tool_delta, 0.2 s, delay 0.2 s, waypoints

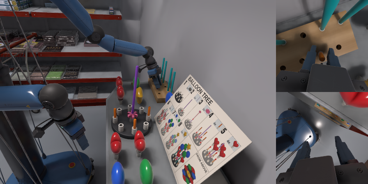R -192 500 443, 15 98 16, 76 -1 -65, 63. L 166 545 969, 39 91 -15, -36 0 -93, 30. Base. Camera 622, 3 53 85, 100 -6 0

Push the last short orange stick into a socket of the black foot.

R499500500 L500500499500499500470 B500500500
